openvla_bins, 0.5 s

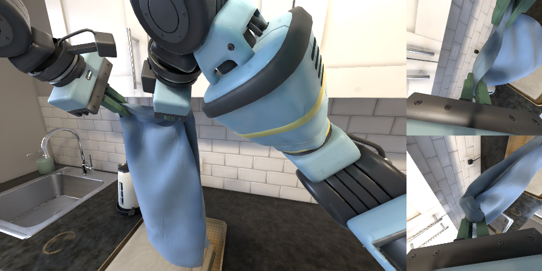R -69 -49 316, -26 34 90, -1 93 -36, 9. L -181 -61 347, 28 35 89, -3 93 -35, 7. Base. Head 0 15. Camera 1456, 0 -97 -26

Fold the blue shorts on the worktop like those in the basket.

128 128 128 128 128 128 11 128 128 128 128 128 128 9 128 128 128 128 128
